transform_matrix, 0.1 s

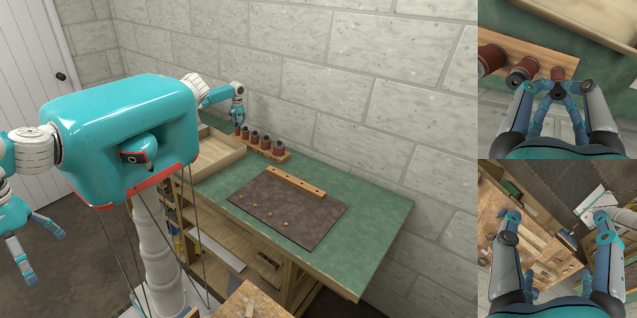R 297 -380 455, 1 -9 -100, 2 100 -9, 126, tips 0 -73 123, 72 0 123, 0 72 123, -72 0 123. L -172 741 101, 0 1 -100, -48 -88 -1, 19, tips 0 16 123, 15 0 123, 0 -16 123, -17 0 123. Base. Camera 825 -361 901, -55 61 -58, 75 66 -1
right matrix: -1.000 0.021 0.009 0.297 0.021 0.996 -0.092 -0.380 -0.011 -0.092 -0.996 0.455; gripper: 0.126; thumb: 0.000 -0.073 0.123; index: 0.072 0.000 0.123; middle: 0.000 0.072 0.123; ring: -0.072 0.000 0.123
left matrix: 0.875 -0.484 0.002 -0.172 -0.484 -0.875 0.008 0.741 -0.002 -0.008 -1.000 0.101; gripper: 0.019; thumb: 0.000 0.016 0.123; index: 0.015 0.000 0.123; middle: 0.000 -0.016 0.123; ring: -0.017 0.000 0.123
base: 0.000 0.000 0.000

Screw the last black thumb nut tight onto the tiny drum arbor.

right matrix: -1.000 0.022 0.009 0.297 0.021 0.996 -0.092 -0.380 -0.011 -0.092 -0.996 0.455
left matrix: 0.560 -0.828 0.005 -0.172 -0.828 -0.560 0.004 0.742 -0.001 -0.007 -1.000 0.101; gripper: 0.004; thumb: 0.000 0.006 0.118; index: 0.002 0.000 0.116; middle: 0.001 0.001 0.114; ring: -0.002 0.000 0.116
